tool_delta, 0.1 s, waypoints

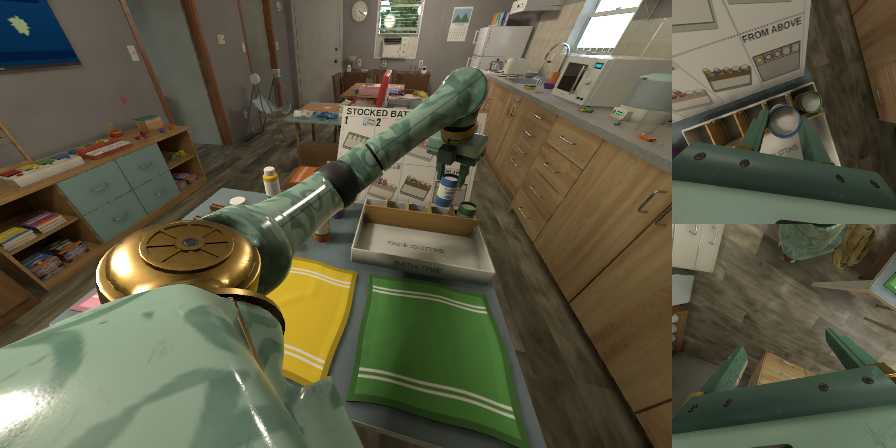R 398 195 -199, 0 100 0, -47 0 88, 110. L 287 274 540, 26 94 23, 69 -1 -73, 42. Base. Head 62 38. Camera 433, 0 61 79, 100 0 0

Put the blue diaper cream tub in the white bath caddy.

R501500500 L500499507500501500488 B500500500 E496500
